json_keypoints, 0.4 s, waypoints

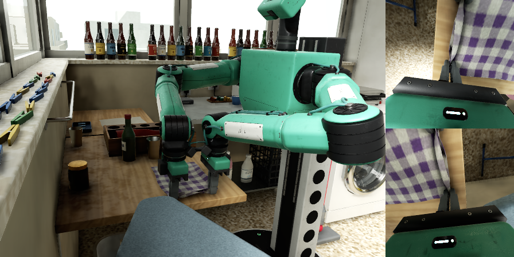R 559 185 15, -1 -6 -100, 5 100 -6, 4. L 433 190 14, 0 -6 -100, -5 -100 6, 5. Camera 828 925 450, -38 -88 -28, -92 39 3
{"right": {"points": [559.3, 192.2, 134.6, 557.9, 173.0, 15.5, 559.1, 197.2, 14.1]}, "left": {"points": [433.4, 197.5, 133.8, 432.8, 177.8, 14.8, 434.0, 202.4, 13.3]}}

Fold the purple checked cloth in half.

{"right": {"points": [561.5, 185.8, 155.5, 559.7, 167.2, 36.3, 560.9, 192.1, 35.0]}, "left": {"points": [432.7, 191.8, 154.4, 432.1, 172.8, 35.2, 433.5, 198.1, 33.9]}}
